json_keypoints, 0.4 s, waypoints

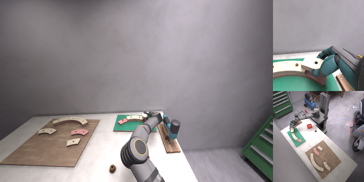R 669 10 99, 41 47 -78, 80 -59 6, 38, tips 13 15 104, 17 65 105, 3 65 105. Base. Camera 32 152 670, 90 -6 -44, -7 -100 0
{"arm": {"points": [619.4, -46.5, 193.3, 645.5, 27.0, 97.7, 691.7, -7.3, 101.3], "thumb": [13.1, 15.0, 104.5], "index": [16.7, 65.3, 105.4], "middle": [3.4, 65.2, 105.1]}, "base": [0.0, 0.0, 0.000]}

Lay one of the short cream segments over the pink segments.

{"arm": {"points": [622.1, -55.0, 177.2, 656.4, 13.1, 82.1, 689.7, -13.3, 84.8], "thumb": [14.2, 35.7, 99.5], "index": [16.6, 50.3, 102.3], "middle": [4.4, 60.1, 104.1]}, "base": [0.0, -0.1, 0.000]}
